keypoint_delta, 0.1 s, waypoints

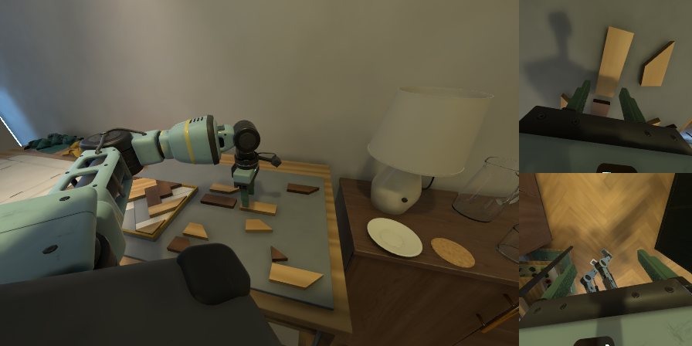R 363 297 -325, 1 100 0, 0 0 -100, 110. L -36 389 475, 0 100 0, -23 0 -97, 53. Base. Head 55 32. Camera 445, 0 53 85, 100 0 0

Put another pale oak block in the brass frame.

R500500500500499500500500500 L500516498498499500497500500 B500500500 E495501
